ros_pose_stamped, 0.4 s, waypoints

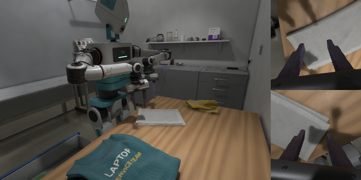R 377 -146 916, 2 18 -98, -71 -69 -14, 54. L 355 24 917, 17 -19 -97, 97 22 13, 56. Base. Camera 818 -864 1299, -52 79 -31, 84 54 -3
right_pose: {position: {x: 0.3774, y: -0.1464, z: 0.9161}, orientation: {x: -0.920, y: 0.381, z: 0.023, w: 0.086}}
right_gripper: {position: 0.0544}
left_pose: {position: {x: 0.3552, y: 0.0244, z: 0.9171}, orientation: {x: 0.626, y: 0.769, z: -0.019, w: 0.126}}
left_gripper: {position: 0.0560}
base: {forward: 0.0000, left: 0.0000, turn_left: 0.000}

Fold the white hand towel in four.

right_pose: {position: {x: 0.3843, y: -0.1553, z: 0.9064}, orientation: {x: -0.865, y: 0.487, z: 0.065, w: 0.101}}
right_gripper: {position: 0.0584}
left_pose: {position: {x: 0.3164, y: -0.0004, z: 0.9072}, orientation: {x: 0.535, y: 0.835, z: -0.020, w: 0.129}}
